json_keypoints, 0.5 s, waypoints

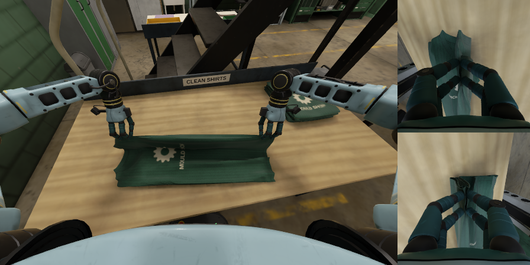R 445 -287 109, -34 0 -94, -94 -1 34, 1, tips 18 -5 131, 19 12 132, -19 12 132, -19 -6 131. L 442 307 108, -35 -1 -94, 94 1 -35, 0, tips 18 0 129, 19 -16 130, -19 -14 129, -19 2 127. Base. Head 0 54. Camera 127 0 571, 58 0 -81, 0 -100 0
{"right": {"points": [486.2, -286.7, 221.3, 454.7, -286.8, 105.0, 435.0, -287.0, 112.2], "thumb": [18.0, -5.3, 130.9], "index": [18.6, 11.9, 131.9], "middle": [-18.6, 12.3, 131.9], "ring": [-18.6, -6.2, 131.4]}, "left": {"points": [483.4, 307.7, 221.0, 451.2, 306.9, 104.9, 432.1, 306.8, 112.0], "thumb": [18.4, 0.5, 129.4], "index": [18.6, -16.0, 130.0], "middle": [-18.6, -14.2, 128.9], "ring": [-18.6, 2.2, 127.2]}, "base": [0.0, 0.0, 0.000], "head": [0.000, 0.949]}

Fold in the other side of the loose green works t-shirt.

{"right": {"points": [526.9, -286.4, 188.6, 495.5, -286.6, 72.3, 476.7, -286.8, 79.1], "thumb": [18.2, 21.6, 113.3], "index": [18.6, -28.3, 102.9], "middle": [-18.6, -27.7, 102.9], "ring": [-18.6, 32.3, 101.5]}, "left": {"points": [524.3, 307.8, 188.5, 492.4, 307.1, 72.4, 473.6, 307.0, 79.3], "thumb": [18.4, -21.8, 114.0], "index": [18.6, 20.7, 107.1], "middle": [-18.6, 16.9, 109.4], "ring": [-18.6, -25.4, 106.1]}, "base": [-0.2, 0.0, 0.000], "head": [-0.002, 0.948]}
